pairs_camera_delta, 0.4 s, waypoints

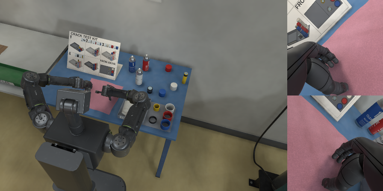R -236 9 1698, -6 63 78, 29 -73 61, 44, tips 13 11 104, 18 68 105, 3 67 105, -11 68 102, -23 69 92. L -413 -40 1723, -6 63 78, -29 73 -61, 44, tips 13 -11 105, 18 -68 106, 3 -68 106, -10 -68 102, -23 -70 92. Base. Camera 1356, 6 -63 -78

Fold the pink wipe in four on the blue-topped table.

R: position x=-1 y=+6 z=+7 rotation rx=+0.1 ry=+0.0 rz=+0.0 grip=+1 thumb thumb_x=+0 thumb_y=+0 thumb_z=+0 index index_x=+0 index_y=+0 index_z=+0 middle middle_x=+0 middle_y=+0 middle_z=+0 ring ring_x=+0 ring_y=+0 ring_z=+0 little little_x=+0 little_y=+0 little_z=+0 | L: position x=+0 y=+5 z=+7 rotation rx=+0.1 ry=+0.1 rz=+0.0 thumb thumb_x=+0 thumb_y=-1 thumb_z=+0 index index_x=+0 index_y=+1 index_z=+0 middle middle_x=+0 middle_y=+1 middle_z=+0 ring ring_x=+0 ring_y=+1 ring_z=+0 little little_x=+0 little_y=+0 little_z=+0 | base forward=+0 left=+0 turn_left=+0.0
